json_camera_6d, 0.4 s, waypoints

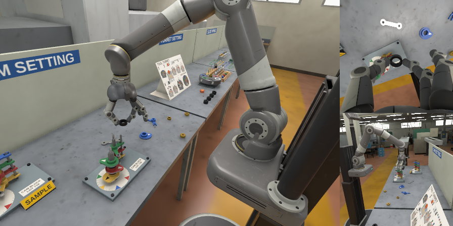R -202 27 799, -9 86 50, 83 -21 51, 31, tips 0 -29 175, 30 94 176, 0 25 178, -30 94 176. Base. Camera 1482, 9 -86 -50
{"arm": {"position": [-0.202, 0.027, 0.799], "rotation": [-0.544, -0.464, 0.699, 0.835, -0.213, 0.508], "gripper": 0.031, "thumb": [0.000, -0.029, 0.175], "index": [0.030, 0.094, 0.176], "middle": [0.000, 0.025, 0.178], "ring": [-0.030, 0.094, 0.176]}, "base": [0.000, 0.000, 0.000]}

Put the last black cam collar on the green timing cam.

{"arm": {"position": [-0.209, 0.073, 0.649], "rotation": [-0.563, -0.453, 0.691, 0.822, -0.219, 0.525], "gripper": 0.017, "thumb": [0.000, -0.022, 0.174], "index": [0.030, 0.095, 0.176], "middle": [0.000, 0.015, 0.175], "ring": [-0.030, 0.094, 0.176]}, "base": [0.000, 0.000, 0.000]}
